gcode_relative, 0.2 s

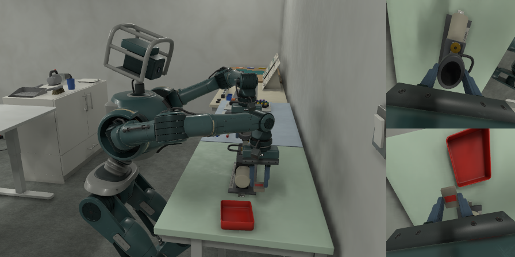R 514 -220 97, 1 0 -100, -99 -10 -1, 33. L 448 11 179, 1 0 -100, -100 -4 -1, 54. Base. Camera 537 -1246 598, -22 93 -30, 97 23 0

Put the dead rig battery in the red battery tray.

T1 G91 G1 X-28.4 Y-33.9 Z10.4 A-0.1 B0.0 C1.4 S29.3
T2 G91 G1 X0.0 Y0.0 Z0.0 A0.0 B0.0 C0.0 S44.0
